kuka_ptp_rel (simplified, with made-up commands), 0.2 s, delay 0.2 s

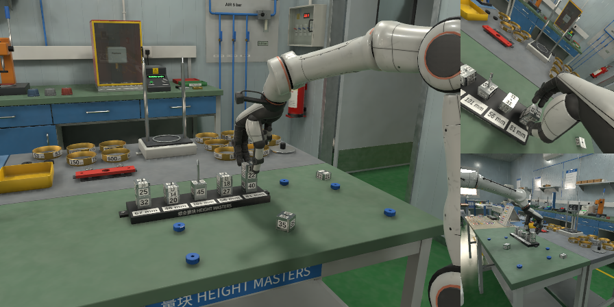R joints -8 8 95 -18 46 -2, 685 94 883, 0 1 -100, 100 2 0, 50, tips 21 31 176, 34 102 178, 9 102 178, -14 57 84, -31 58 75. Torso joints 267. Base. Camera -243 532 1219, 89 -36 -29, -38 -93 1

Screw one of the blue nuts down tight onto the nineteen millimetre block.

PTP_REL {A1 0.13, A2 -0.18, A3 -0.84, A4 -0.11, A5 1.18, A6 -0.67}
GRIP(50.1)
SET_ring({ring_x 0.1, ring_y -0.5, ring_z 1.9})
SET_little({little_x 0.4, little_y -0.1, little_z 1.6})
